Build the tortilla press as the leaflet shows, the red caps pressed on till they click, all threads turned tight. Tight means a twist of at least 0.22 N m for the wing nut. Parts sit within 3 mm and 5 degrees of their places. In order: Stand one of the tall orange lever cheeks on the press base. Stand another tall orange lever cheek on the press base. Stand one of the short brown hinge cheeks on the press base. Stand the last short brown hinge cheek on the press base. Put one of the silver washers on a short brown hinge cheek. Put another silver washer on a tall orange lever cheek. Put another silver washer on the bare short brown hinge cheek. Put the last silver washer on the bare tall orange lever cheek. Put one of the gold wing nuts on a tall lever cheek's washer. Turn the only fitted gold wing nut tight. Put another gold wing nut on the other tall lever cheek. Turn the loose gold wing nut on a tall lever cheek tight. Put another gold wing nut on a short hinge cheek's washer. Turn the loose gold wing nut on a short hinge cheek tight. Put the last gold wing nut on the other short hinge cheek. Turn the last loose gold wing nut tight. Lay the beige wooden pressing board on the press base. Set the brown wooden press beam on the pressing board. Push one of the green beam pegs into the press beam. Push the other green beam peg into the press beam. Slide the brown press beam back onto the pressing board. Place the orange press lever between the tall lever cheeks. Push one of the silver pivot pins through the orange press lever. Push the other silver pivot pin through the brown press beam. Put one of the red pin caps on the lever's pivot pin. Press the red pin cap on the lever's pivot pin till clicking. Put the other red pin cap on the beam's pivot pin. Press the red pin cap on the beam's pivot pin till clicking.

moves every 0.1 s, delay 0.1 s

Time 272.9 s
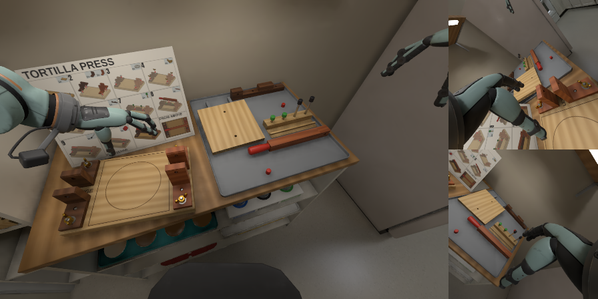C552 R586544325500600500468500595080t513490603i520589604m505590605e631522243 L450575319509599514416515447081t512511603i520412605m505410605e370534255

hold
hold
B501498500
B504488500
B509474499
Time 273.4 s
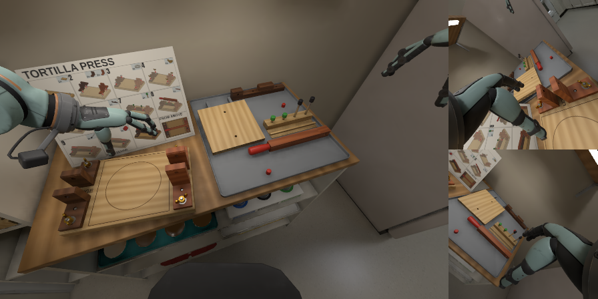C552 R587544325500600501468500595080t513490603i520589604m505590605e631522243 L450575319509599514416515447081t512511603i520412605m505410605e370534255

B513462499
B515458499
B513462499
B509474499
hold
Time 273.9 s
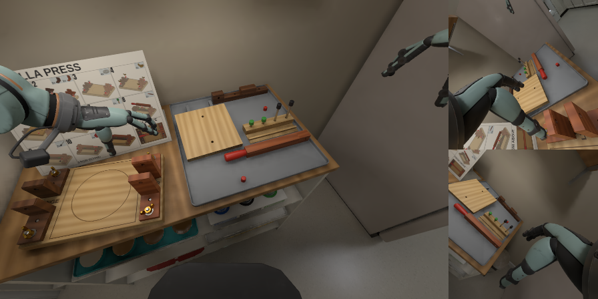C552 R586546325499600500468500595080t513490603i520589604m505590605e626521241 L450575319508599513416514447081t512511603i520412605m505410605e365534254

hold
hold
hold
hold
hold
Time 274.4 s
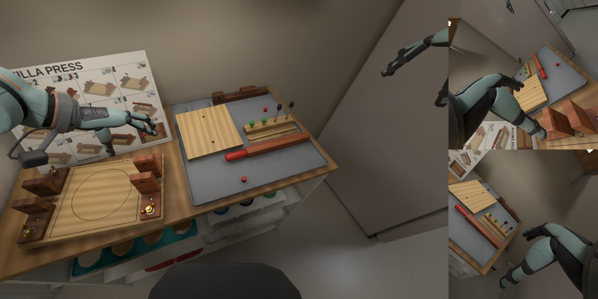C552 R587544325501600501468500595080t513490603i520589604m505590605e633522243 L451575319510599514416516447081t512511603i520412605m505410605e372534255

hold
hold
hold
hold
R489506505499505500500 L504505508501504499500
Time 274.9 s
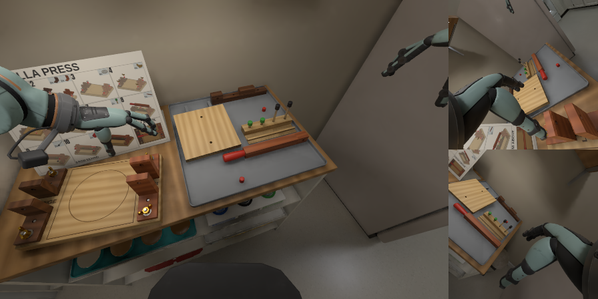C552 R586544325500600501468500595080t513490603i520589604m505590605e631522242 L450575319509599514416515447081t512511603i520412605m505410605e370534255

R478514513497512500500 L511511519502509499500
R467521521496517501500 L515518530503513498500
R459525524495521502500 L517523537503516497500
R455526524495522502500 L518524538504518497500
R454526523496523502500 L519524538504518497500
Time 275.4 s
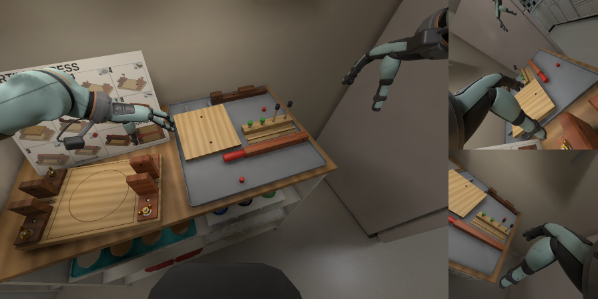C552 R570555334497600493497507600080t513490603i520589604m505590605e627526262 L457585333516598515407520468081t512511603i520412605m505410605e374550269

R455526522496523503500 L520524538504518496500
R455527522496523503500 L520524538504518496500
R456527523497523504500 L519526537504517496500
R456527524497523505500 L517527532503515496500
R456528524497523505500 L511525519502509498500
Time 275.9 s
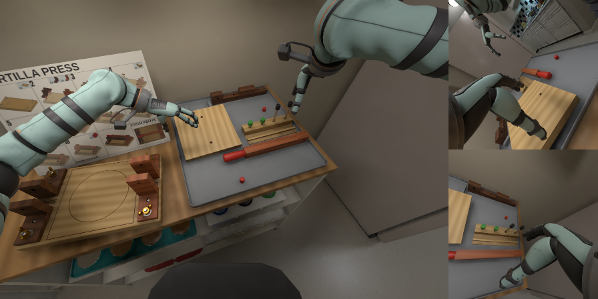C552 R545571348487598488539516591080t513490603i520589604m505590605e608530291 L469600354529595512404528503081t512511603i520412605m505410605e393570289

R456528523498523505500 L505521507
R456527522499524505500 L501511501501501500500
R456527522499524506500
R456527523499523506500
R457528524499523506500
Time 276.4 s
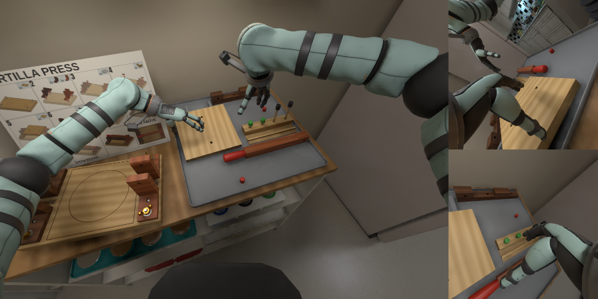C552 R519587362474596491572526564080t513490603i520589604m505590605e579534307 L471608358531595512405530509081t512511603i520412605m505410605e402576294

R458529523500523507500
R462529520501521506500
R476527512501514504500
R490524505501506503500
R499514501
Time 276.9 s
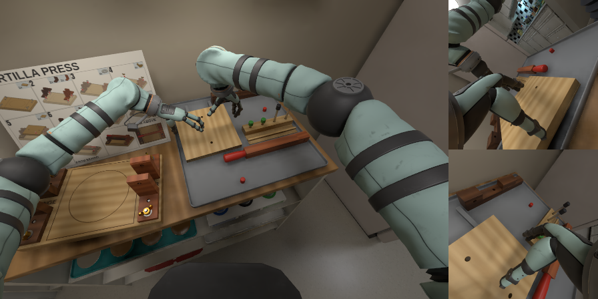C552 R500603372465594500587532537080t513490603i520589604m505590605e548545309 L471608358531594512405530509081t512511603i520412605m505410605e403575293

R502503499501501501500 L502498498
hold
hold
hold
hold
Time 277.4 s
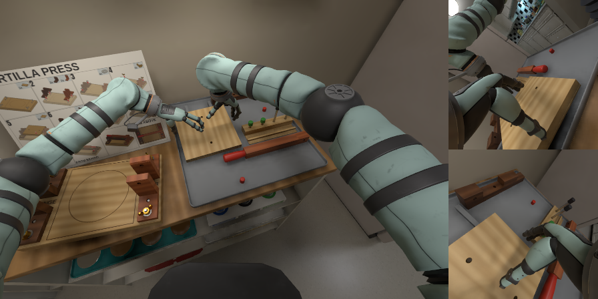C552 R500606373464593502587533536080t513490603i520589604m505590605e546548309 L471607358531595512405530509081t512511603i520412605m505410605e402575293

R503498498
R504498498 L502498499
hold
hold
hold
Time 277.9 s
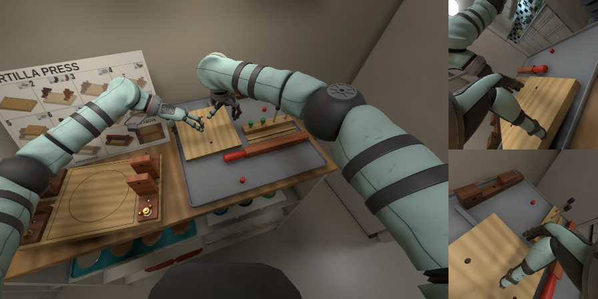C552 R500606373464593502587533536080t513490603i520589604m505590605e546548309 L471607358530595512405530509081t512511603i520412605m505410605e402575294

R501507498 L501508499
R501516498 L501516498
R501518498 L501517498
R501513498 L501513499
R502507498 L501507499
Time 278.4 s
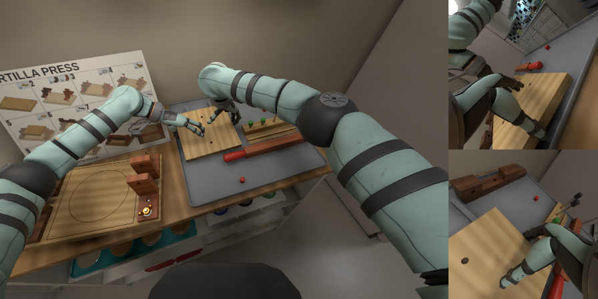C552 R500613373464593501587533536080t513490603i520589604m505590605e545551308 L471614358531594512405530509081t512511603i520412605m505410605e403579293

R501501498
R497498497 L505498500
R493497495 L509498501
R492498495 L510498502
R491498495 L509498502t499496501
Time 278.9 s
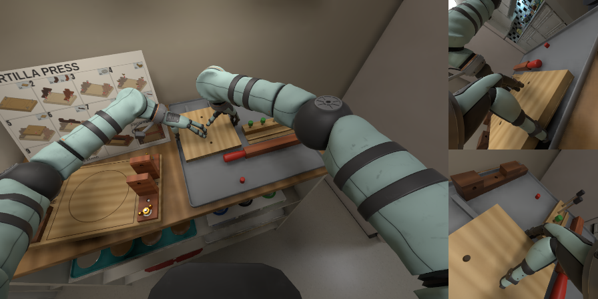C552 R498614372464593502587533536080t513490603i520593603m505593605e544553308 L473616359530595512405529509081t514515602i520412605m505410605e405580293

R493498495i500495502m500495501 L507498501t497492503
Ri499492503m500493502 Lt495488504
R497499497i499490504m500491502 L504498499t494487505
R498499497i499488505m500489502 L503498499t493484505
Ri500487505m500488502 L503498499t492482506
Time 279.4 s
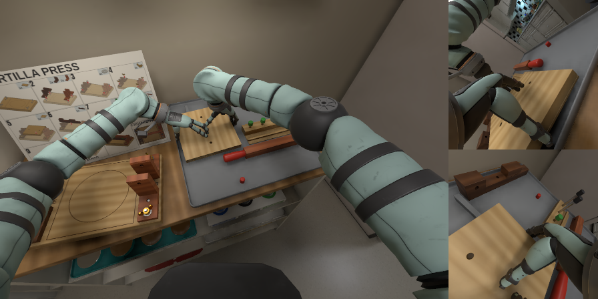C552 R497614372465593502588532536080t513489603i520595602m505596604e542553307 L474616359530595512405529508081t517520600i520412605m505410605e406580294

Ri500486505m500488502 Lt492481506
R497499496i500486505m500488502 Lt491479506
Ri499486505m500487502 Lt491479506
Ri499486505 Lt490478506
Ri499485505m500487502 Lt490477506
Rm500486502 L505498499500501499500t490475506
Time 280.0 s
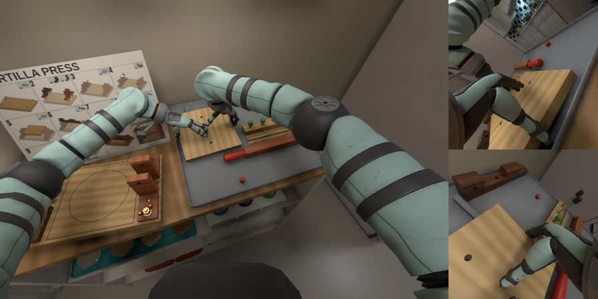C552 R498614372465594502588532536080t513490603i520592603m505593604e543553308 L474616359529595512405529508081t515517601i520412605m505410605e406579294

Ri499485505 Lt490474505
R494497495i499485505 L506497500t491473505
R494490495i499484505m500486502 L507490500
R495482494m501486502 L508480499t491473504
R499475492499498502500i500484505m501485502 L511472495500500499500
